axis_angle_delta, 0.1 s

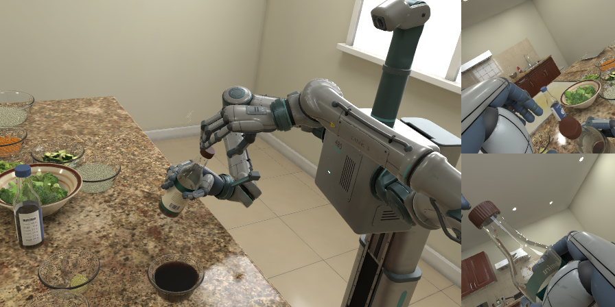R 556 36 156, 67 74 2, 62 -57 54, 30, tips 16 23 121, 21 73 122, 4 65 120, -13 69 119, -28 75 108. L 486 80 281, 39 -24 -89, -89 14 -43, 49, tips 15 -16 122, 21 -80 123, 4 -80 122, -12 -80 120, -27 -82 106. Camera 700 847 658, -27 -85 -44, -96 25 11

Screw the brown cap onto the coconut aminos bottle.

right position: 1.2 0.0 -0.2; rotation: 0.41 0.83 0.37 2.7; gripper: 1.5; thumb: 0.1 2.3 -0.6; index: 0.0 -1.4 -0.2; middle: 0.0 -0.1 0.0; ring: 0.0 -0.4 0.0; little: 0.1 -0.2 0.0
left position: -0.7 4.0 1.0; rotation: -0.38 0.38 0.85 3.0; gripper: 5.0; thumb: 0.0 0.0 0.0; index: 0.0 0.0 0.0; middle: 0.0 0.0 0.0; ring: 0.0 0.0 0.0; little: 0.0 0.0 0.0
